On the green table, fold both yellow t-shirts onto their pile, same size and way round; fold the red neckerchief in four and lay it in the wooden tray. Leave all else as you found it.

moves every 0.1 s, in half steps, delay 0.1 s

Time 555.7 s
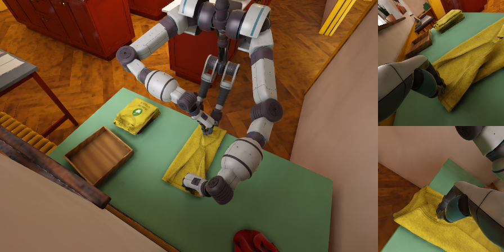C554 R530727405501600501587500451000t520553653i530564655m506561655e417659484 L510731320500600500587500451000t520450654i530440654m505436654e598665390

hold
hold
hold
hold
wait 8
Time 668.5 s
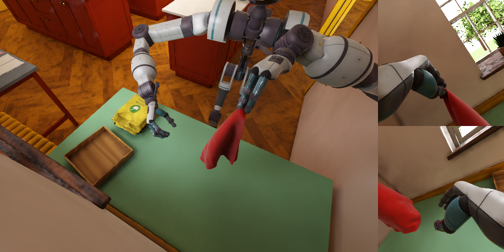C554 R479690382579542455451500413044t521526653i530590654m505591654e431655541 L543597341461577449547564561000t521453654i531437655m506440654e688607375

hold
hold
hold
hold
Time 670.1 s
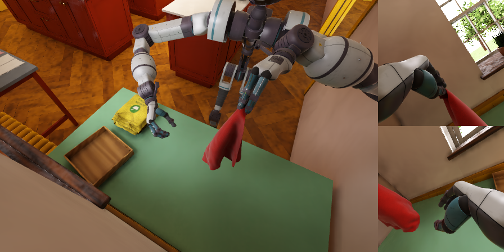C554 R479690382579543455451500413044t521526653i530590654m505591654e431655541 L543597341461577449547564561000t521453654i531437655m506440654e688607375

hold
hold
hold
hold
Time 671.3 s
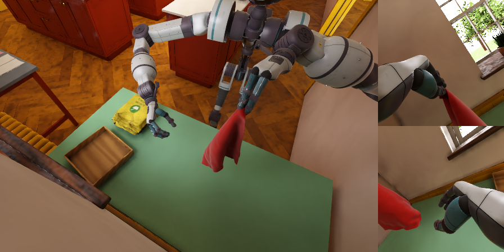C554 R479690382579543455451500413044t521526653i530590654m505591654e431655541 L543597341461577449547564561000t521453654i531437655m506440654e688607375

hold
hold
hold
hold
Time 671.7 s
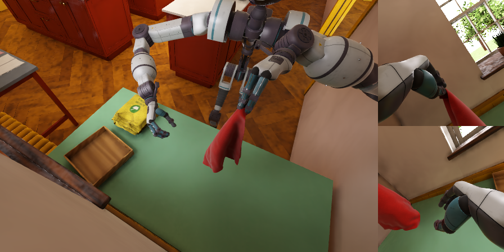C554 R479690382579543455451500413044t521526653i530590654m505591654e431655541 L543597341461577449547564561000t521453654i531437655m506440654e688607375

hold
hold
hold
hold
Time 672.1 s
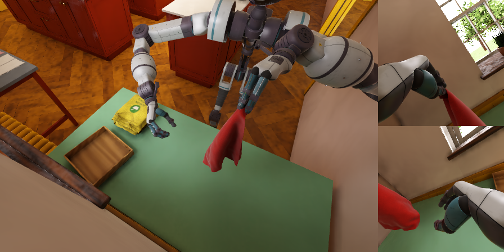C554 R479690382579543455451500413044t521526653i530590654m505591654e431655541 L543597341461577449547564561000t521453654i531437655m506440654e688607375

hold
hold
hold
hold
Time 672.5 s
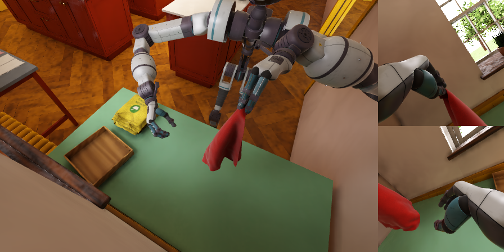C554 R479690382579543455451500413044t521526653i530590654m505591654e431655541 L543597341461577449547564561000t521453654i531437655m506440654e688607375

hold
hold
hold
hold
hold
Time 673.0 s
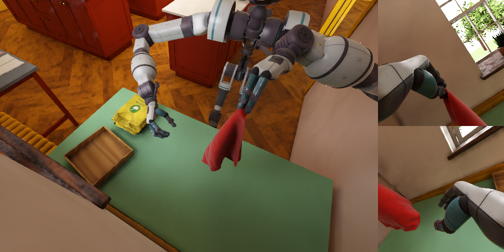C554 R479690382579543455451500413044t521526653i530590654m505591654e431655541 L543597341461577449547564561000t521453654i531437655m506440654e688607375

hold
hold
hold
hold
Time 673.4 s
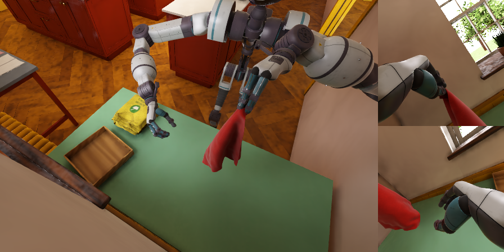C554 R479690382579543455451500413044t521526653i530590654m505591654e431655541 L543597341461577449547564561000t521453654i531437655m506440654e688607375

hold
hold
hold
hold
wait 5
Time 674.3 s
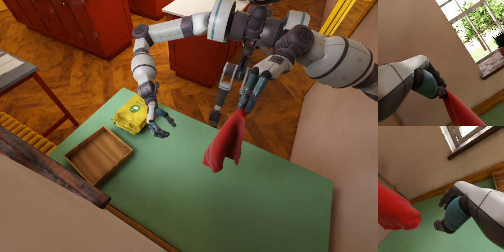C554 R479690382579543455451500413044t521526653i530590654m505591654e431655541 L543597341461577449547564561000t521453654i531437655m506440654e688607375

hold
hold
hold
hold
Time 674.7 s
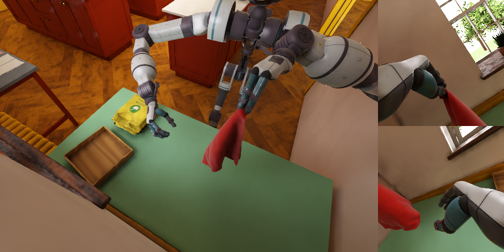C554 R479690382579543455451500413044t521526653i530590654m505591654e431655541 L543597341461577449547564561000t521453654i531437655m506440654e688607375

hold
hold
hold
hold
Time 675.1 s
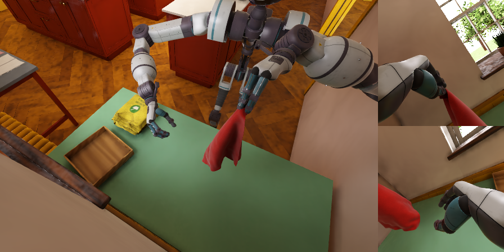C554 R479690382579543455451500413044t521526653i530590654m505591654e431655541 L543597341461577449547564561000t521453654i531437655m506440654e688607375

hold
hold
hold
hold
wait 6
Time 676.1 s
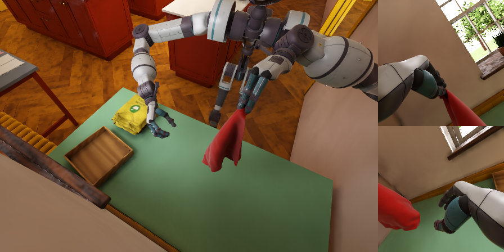C554 R479690382579543455451500413044t521526653i530590654m505591654e431655541 L543597341461577449547564561000t521453654i531437655m506440654e688607375

hold
hold
hold
hold
hold
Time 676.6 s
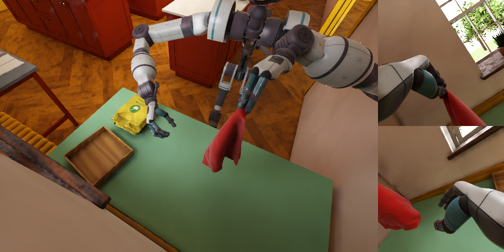C554 R479690382579543455451500413044t521526653i530590654m505591654e431655541 L543597341461577449547564561000t521453654i531437655m506440654e688607375

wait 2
L500500500500506498500
L502500500502512496500
L504500502501520494500
L506498503501524494500
L506498501503528494500e533494515
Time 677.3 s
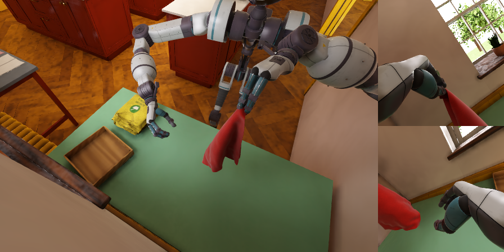C554 R479690382579543455451500413044t521526653i530590654m505591654e431655541 L543597342459578453554562556000t521453654i531437655m506440654e691608376

L506496501503528494500
L504496502503528494500
L504498504503528494500
L504498502503528494500
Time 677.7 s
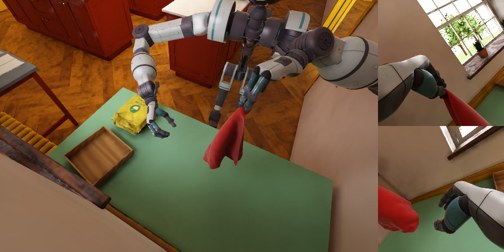C554 R479690382579543455451500413044t521526653i530590654m505591654e431655541 L544597342455581463567558546000t521453654i531438655m506440654e696606379

L504498502503528494500
L504496502503530492500
L504496502503528492500
L502498502503528494500
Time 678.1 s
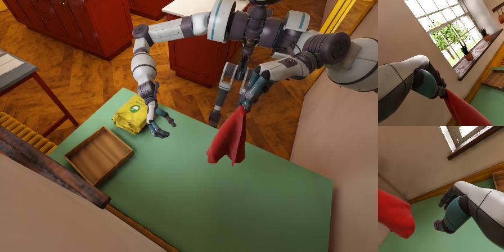C554 R479690382579543455451500413044t521526653i530590654m505591654e431655541 L545597343453584473578554533000t521453654i531438655m506440654e697606379

L502500502503528494500
L502500502503528492500
R500500500 L504498502503528492500e483504491
L502498502503528492500
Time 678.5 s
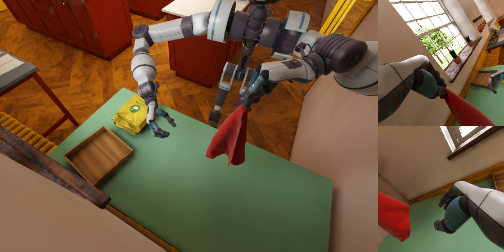C554 R479690382579543455451500413044t521526653i530590654m505591654e431655541 L545597344454587484585549518000t521453654i531438655m506440654e695608378

L502496502503528494500
L500498504503528494500
L502500502503528492500
L502498502503528492500
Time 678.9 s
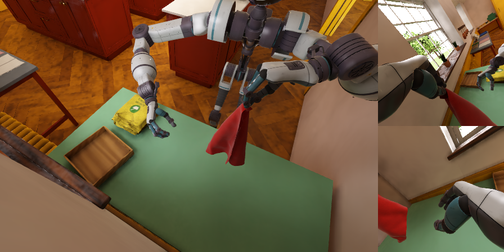C554 R479690382579543455451500413044t521526653i530590654m505591654e431655541 L546596345455589494589545502000t521453654i531438655m506440654e689610375

L502498502503528492500
L500500502503528492500e461502485
L500498502503528492500
L500498502503528492500
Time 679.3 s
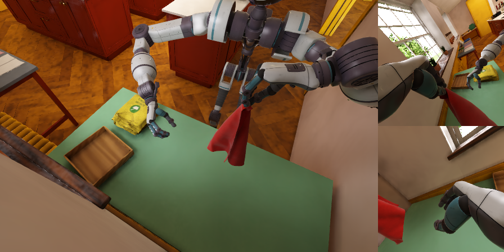C554 R479690382579543455451500413044t521526653i530590654m505591654e431655541 L546596346460591504590540485000t521453654i531438655m506440655e682611372

L500500502501528492500
L500500504497528492500
L500498504495528492500e461488491
L500498504493528495500
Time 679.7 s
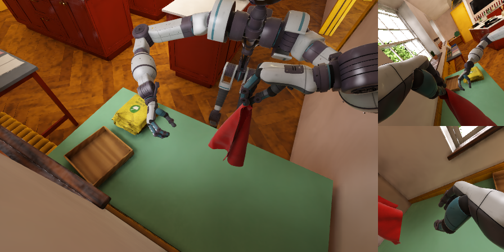C554 R479690382579543455451500413044t521526653i530590654m505591654e431655541 L547596347465593511587536468000t521453654i531438655m506440655e674611370

L500498504493528495500
L502500504495528494500
L500500504495528494500
L500498504495528494500
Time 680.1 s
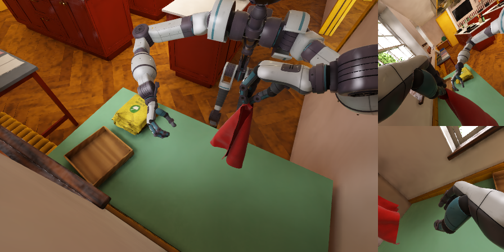C554 R479690382579543455451500413044t521526653i530590654m505591654e431655541 L547596348471595514580532450000t520453654i531439655m506439655e666610368

L501498506493528493500
L501496506493528493500
L501498506493528495500e462478497
L500498504495528494500
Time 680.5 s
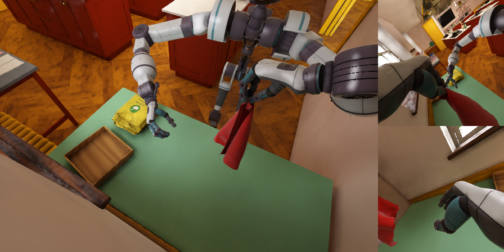C554 R479690382579543455451500413044t521526653i530590654m505591654e431655541 L548595349477596515570527434000t520453654i531439654m506439655e657607367

L502500504495528494500
L501498506493528495500
L500500504493528495500
L501498506493528495500
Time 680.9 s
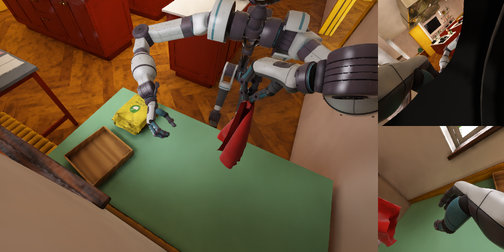C554 R479690382579543455451500413044t521526653i530590654m505591654e431655541 L548595350482597515556523421000t520453654i531439654m506439655e649604367

L501498506493528493500
L501498506493528493500
L501500506493528495500
L499500506493528495500e470472507
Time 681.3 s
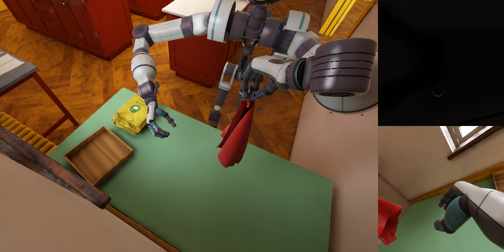C554 R479690382579543455451500413044t521526653i530590654m505591654e431655541 L549595351488598514540518410000t520453654i531439654m506439655e641602367

L499498506493528495500e485436513
L499496506493528495500e498408522
L501496508493528495500e503390530
Re500500500 L503500508495526494500e495382539
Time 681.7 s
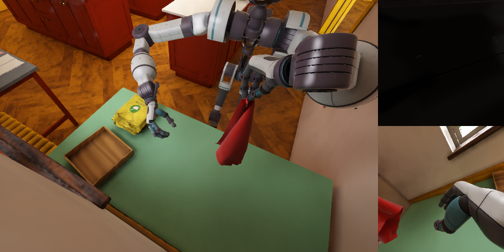C554 R479690382579543455451500413044t521526653i530590654m505591654e431655541 L549595352494599512523513403000t520453654i531439654m506439655e639587371

L501496508495526494500e488376549
L500502504496522496500e482392550
L500500502496516496500e478410546
L502496500496508498500
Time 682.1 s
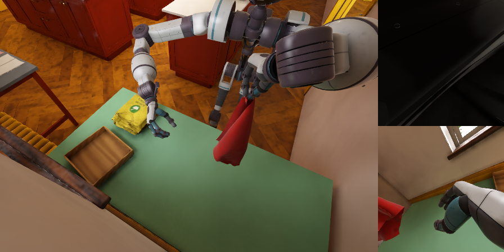C554 R479690382579542455451500413044t521526653i530590654m505591654e431655541 L549595353498599510506510401000t519453654i531440654m506439655e637565380

hold
hold
hold
hold
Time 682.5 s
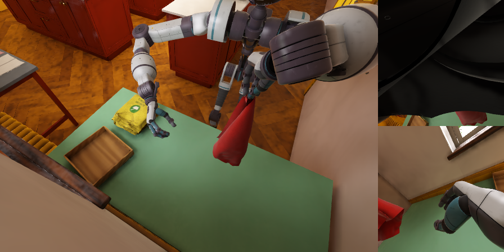C554 R479690382579543455451500413044t521526653i530590654m505591654e431655541 L550594353499600509504509400000t519453654i531440654m506439655e636563381

hold
hold
hold
hold
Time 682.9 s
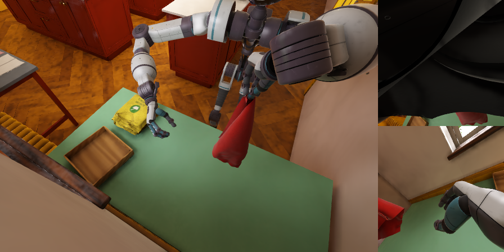C554 R479690382579543455451500413044t521526653i530590654m505591654e431655541 L550594353499600509504509400000t519453654i531440654m506439655e636563381

hold
hold
hold
hold
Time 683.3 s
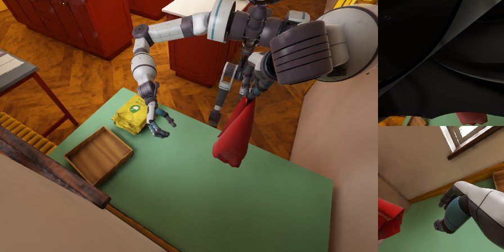C554 R479690382579543455451500413044t521526653i530590654m505591654e431655541 L550594353499600509504509400000t519453654i531440654m506439655e636563381

hold
hold
hold
hold
